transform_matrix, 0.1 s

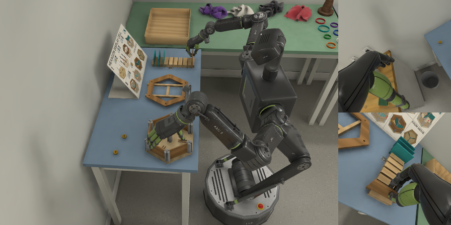R 283 -610 934, 0 0 -100, 98 -18 0, 4, tips 15 37 125, 24 55 126, 6 56 126, -10 40 66, -21 39 60. L 522 339 1287, -1 0 -100, -100 0 1, 96, tips 15 12 123, 21 -106 124, 4 -106 125, -13 -107 122, -28 -104 102. Base. Camera 549 1027 2207, -4 -67 -75, -100 9 -3
right matrix: 0.183 0.983 0.004 0.283 0.983 -0.183 0.001 -0.610 0.002 0.004 -1.000 0.934; gripper: 0.004; thumb: 0.015 0.037 0.125; index: 0.024 0.055 0.126; middle: 0.006 0.056 0.126; ring: -0.010 0.040 0.066; little: -0.021 0.039 0.060
left matrix: 0.000 -1.000 -0.012 0.522 -1.000 0.000 0.003 0.339 -0.003 0.012 -1.000 1.287; gripper: 0.096; thumb: 0.015 0.012 0.123; index: 0.021 -0.106 0.124; middle: 0.004 -0.106 0.125; ring: -0.013 -0.107 0.122; little: -0.028 -0.104 0.102
base: 0.000 0.000 0.000

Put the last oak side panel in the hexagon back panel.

right matrix: 0.186 0.983 0.004 0.283 0.983 -0.186 0.001 -0.609 0.002 0.003 -1.000 0.934; gripper: 0.000; thumb: 0.015 0.037 0.124; index: 0.024 0.055 0.125; middle: 0.006 0.053 0.126; little: -0.021 0.039 0.059
left matrix: 0.000 -1.000 -0.013 0.522 -1.000 0.000 0.002 0.339 -0.002 0.013 -1.000 1.287
